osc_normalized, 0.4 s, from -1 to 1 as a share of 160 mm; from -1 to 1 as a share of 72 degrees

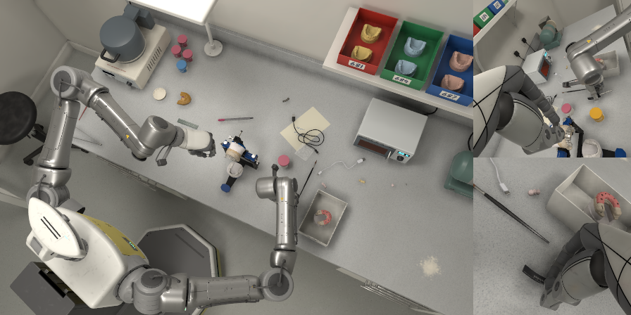R 630 -339 12, 0 28 -96, 28 -92 -27, 0, tips 19 45 121, 20 58 124, 7 47 74, -11 44 66. L 534 -91 360, 2 -6 -100, -67 74 -6, 0, tips 17 -39 134, 18 -61 135, 7 -48 68, -11 -47 60. Base. Camera 359 -541 1599, 17 28 -95, 61 -78 -12

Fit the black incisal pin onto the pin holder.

[0.001, -0.001, -0.003, 0.000, 0.000, 0.000, 0.83, -0.013, -0.085, 0.009, -0.009, 0.096, 0.011, 0.002, -0.001, 0.009, 0.000, -0.006, 0.032, 0.000, 0.000, 0.000, 0.000, 0.000, 0.000, 1.00, 0.000, 0.000, 0.000, 0.000, 0.000, 0.000, 0.000, 0.000, 0.000, 0.000, 0.000, 0.000, 0.000, 0.000, 0.000]
